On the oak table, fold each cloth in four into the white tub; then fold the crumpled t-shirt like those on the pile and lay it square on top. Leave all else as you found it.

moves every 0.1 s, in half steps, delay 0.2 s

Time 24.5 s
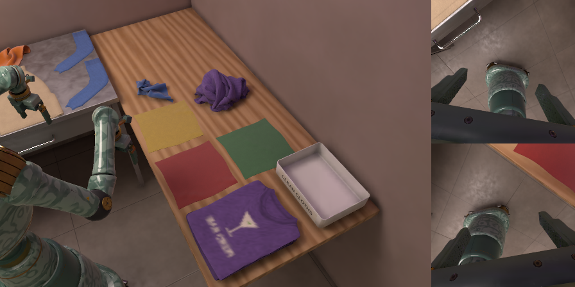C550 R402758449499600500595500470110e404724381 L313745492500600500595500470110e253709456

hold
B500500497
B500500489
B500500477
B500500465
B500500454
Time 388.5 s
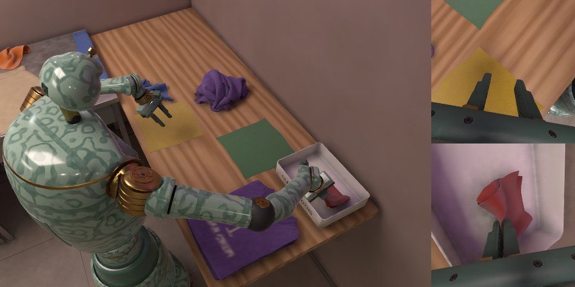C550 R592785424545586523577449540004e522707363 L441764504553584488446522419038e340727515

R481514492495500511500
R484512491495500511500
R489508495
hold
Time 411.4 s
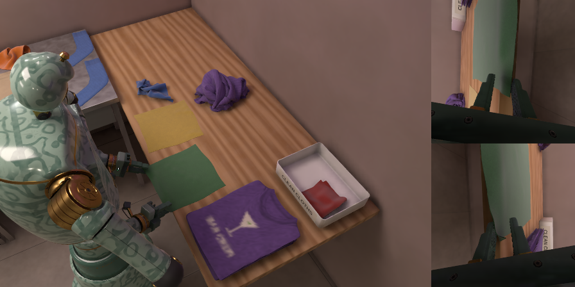C550 R445794419558544569528410533022e460739336 L418795465589544509456590495027e335744519

hold
R500500500500500500497
hold
hold
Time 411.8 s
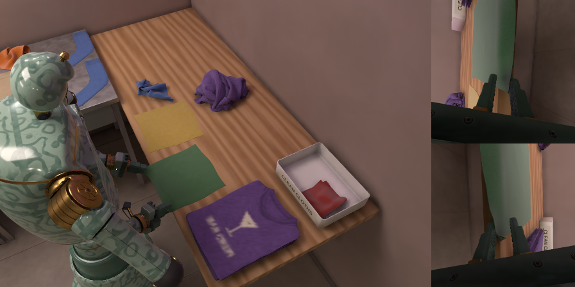C550 R445795419558544569528410533022e460739336 L417795465589544509456590495022e334744519

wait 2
L503500502
L507502505
L508502506
R502498501 L508502506500500500496
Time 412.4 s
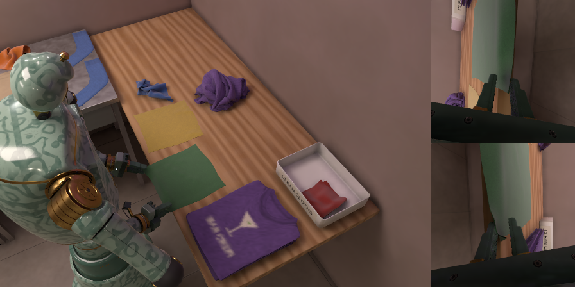C550 R445795420558544569528410533019e460739336 L417795465589544509456590495022e334744519

L511500505
L513498506
hold
hold
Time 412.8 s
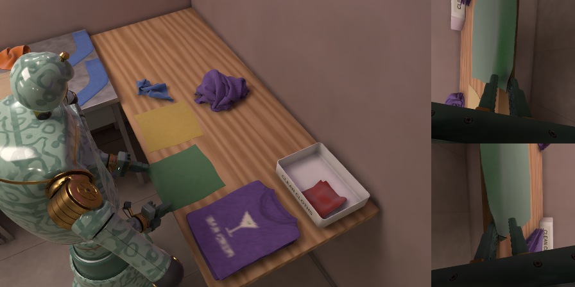C550 R445794420558544569528410533019e460739336 L419796466589544509456590496018e335744519

R500500500 L500500500
hold
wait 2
R498500499500500500496 L494498498500500500497
R498500499500500500493 L491498496500500500494
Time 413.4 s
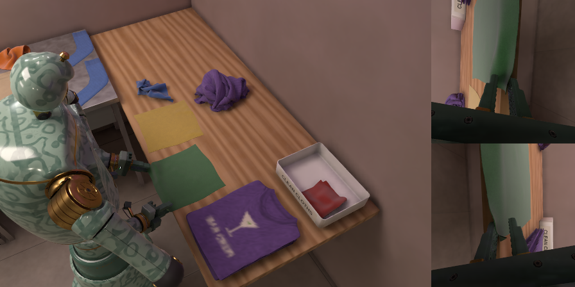C550 R445795420558544569528410533019e460739336 L420796467589544509456590496018e336744519

L489498495
R500500497500500500494 L491498496501500498488
R498502496500500500494 L488498496
R496504495500500500495 L488500496500500500500
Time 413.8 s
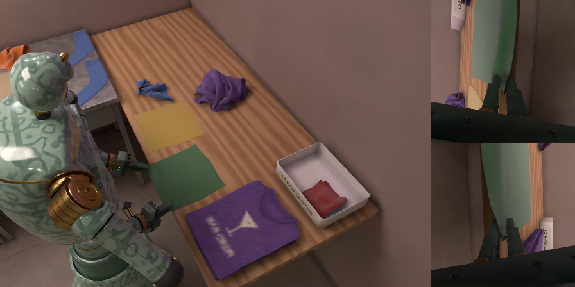C550 R445795420558544569528410533012e460739336 L419795466589544509456590495012e335744519

R497502498 L492498497
R498498499
R500496500 L500498500
hold
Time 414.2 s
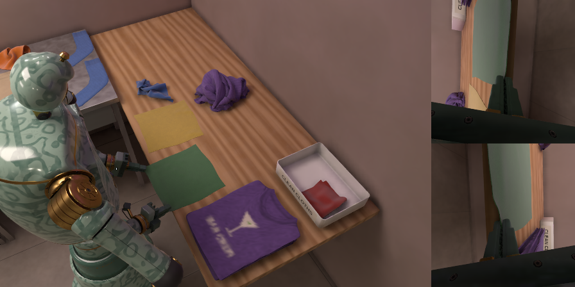C550 R445795419558544569528410533002e460740335 L416795466589544509456590496002e334744519

hold
hold
R507488505496500509500 L507486505496500509500e510492514
R514476508490500518500 L513474509490500518500e516484523
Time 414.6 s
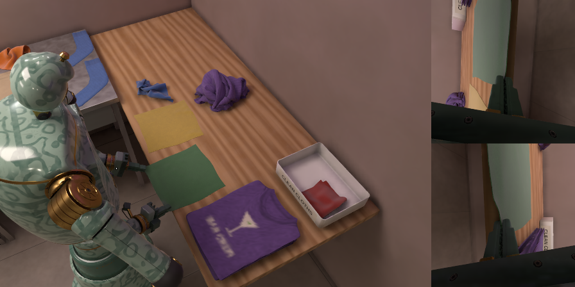C550 R445795419558544569528410533002e460739335 L416795466589544509456590496002e334744519

R518470510488500521500 L516470509488500521500e516480526
R516470509490500522500 L516470509490500522500
R518470510490500522500 L518472510490500522500
R519474511490500522500 L519474511490500522500
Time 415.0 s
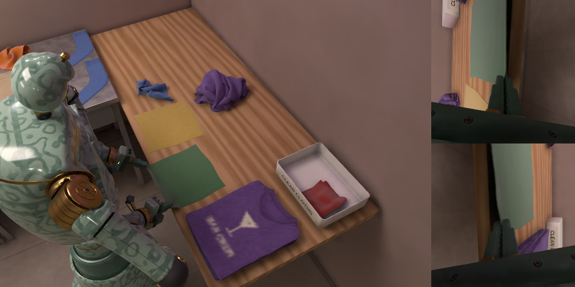C550 R447790420552555566538416539002e464735334 L419790467584554506446584490002e336741523

R519474511487502522500e531458507 L521474512488500521500
R519474511487502522500e532456510 L521474512487500522500
R519474511488500524500e530452509 L519474511488500524500
R519476511488500524500 L519474511488500524500
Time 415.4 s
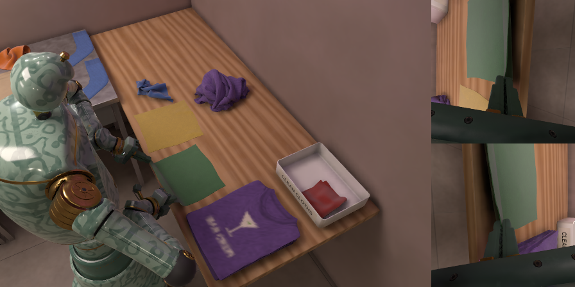C550 R451785422544566561550426545002e469727334 L423785469575566502435575485002e341737527

R522476513487500525500 L521478512487500525500
R524480514486500527500 L522482513485500529500
R525482513485500529500 L524482514485500529500
R524482512485500529500 L524482514487500530500
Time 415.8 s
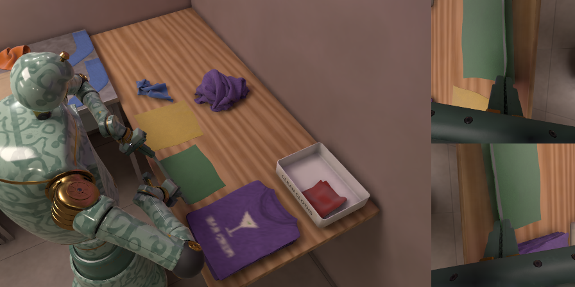C550 R455780425532578555561439551002e476717336 L427780472563577495424561478002e348733531

R522480513485500529500 L522482513487500530500
R522480513485500529500 L522484513485500529500
R525486513485500529500 L526488516485500529500
R529492515486500527500 L527492517485500529500
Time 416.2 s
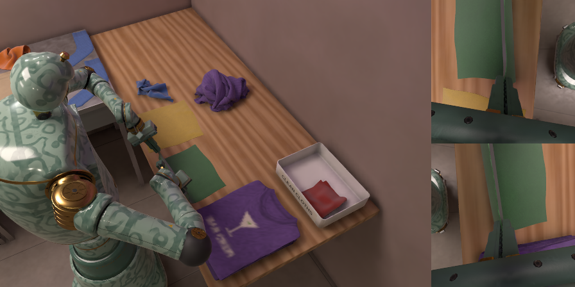C550 R461776428513589545572461557002e481705340 L433776475544589486412539472002e358727535

R529496515487500525500 L529496515486500527500
R529496515487500525500 L529496518487500525500
R527496514486502527500 L527496517487500525500
R529496515487502525500 L527496517487500525500
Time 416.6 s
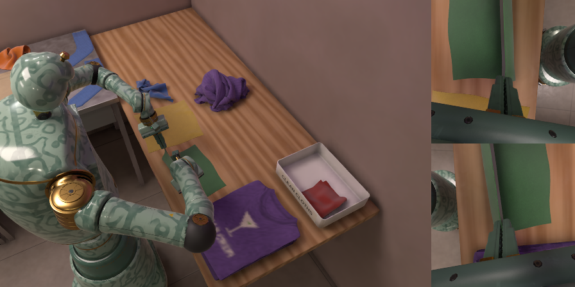C550 R466775431497593536577479560002e483697345 L438775478528593477407520470002e367723536

R529502515488500521500e505496538 L530500516489500519500
R529506515491500516500e504502537 L530506516491500516500
R529510515492500514500e501508533 L529512518492500514500
R529512515492500514500 L529512518495500514500
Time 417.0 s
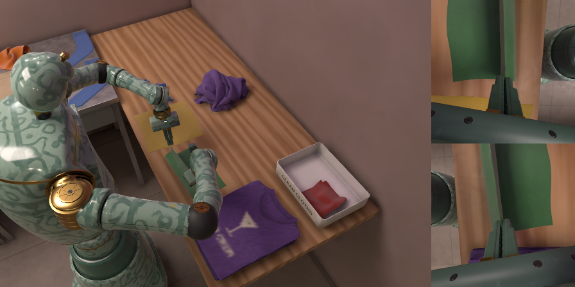C550 R473775435479594527580500560002e485695352 L446775482511594467405500469002e375720535

R530512516492500514500 L531512519494500513500
R529512515494500513500 L531512519494500513500
R527514514496500509500 L527514517495500511500
R524516512495500507500 L522516513497500508500
